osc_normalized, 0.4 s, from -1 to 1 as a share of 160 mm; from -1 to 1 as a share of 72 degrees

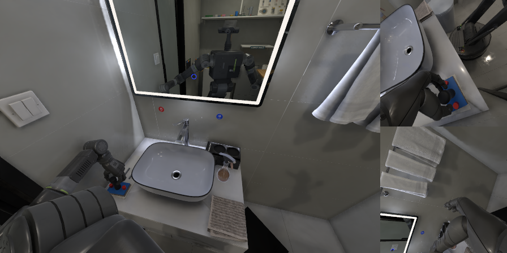R 384 -362 1127, 41 91 9, 85 -35 -38, 96, tips 15 -12 123, 21 106 124, 4 106 125, -13 107 122, -28 104 102. L 131 609 803, -27 31 -91, -46 79 41, 38, tips 16 -19 124, 24 -73 126, 6 -73 125, -9 -40 62, -21 -39 56. Base. Head 35 36. Camera 67 52 1440, 65 47 -60, 58 -82 -1

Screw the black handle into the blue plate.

[0.000, 0.000, 0.000, 0.000, 0.000, 0.000, -1.00, 0.000, 0.000, 0.000, 0.000, 0.000, 0.000, 0.000, 0.000, 0.000, 0.000, 0.000, 0.000, 0.000, 0.000, 0.000, 0.000, 0.012, 0.039, -0.028, -0.052, 0.437, 0.21, 0.000, 0.000, 0.000, 0.000, 0.000, 0.000, 0.000, 0.000, 0.000, 0.000, -0.002, 0.018, -0.003, 0.001, 0.019, 0.000, 0.000, 0.000, 0.000, 0.000]
